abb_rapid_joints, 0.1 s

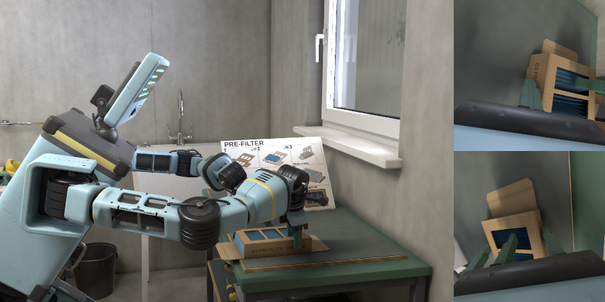R joints 114 26 -67 64 83 -85 -146, 688 -160 818, 14 31 -94, 4 -95 -31, 51. L joints 117 12 -84 85 -129 74 82, 653 -23 807, 57 -16 -81, 4 -97 23, 0. Torso joints 270. Base. Camera 311 -1313 1294, 15 97 -17, 99 -16 -1
T_ROB_R: MoveAbsJ [114.2,25.9,-66.5,64.0,83.0,-84.6,-146.3], vmax, fine, tool0;
T_ROB_R: g_MoveTo 51.2;
T_ROB_L: MoveAbsJ [116.7,12.2,-83.8,85.0,-129.4,73.9,82.2], vmax, fine, tool0;
T_ROB_L: g_MoveTo 0.0;
Set_torso [270.2];
Set_base [0.0,0.0,0.0];

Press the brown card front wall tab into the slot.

T_ROB_R: MoveAbsJ [113.5,25.1,-67.6,63.0,82.1,-84.1,-146.6], vmax, fine, tool0;
T_ROB_R: g_MoveTo 46.9;
T_ROB_L: MoveAbsJ [116.4,11.6,-83.5,84.2,-129.6,72.5,82.0], vmax, fine, tool0;
Set_base [0.0,-0.1,0.0];
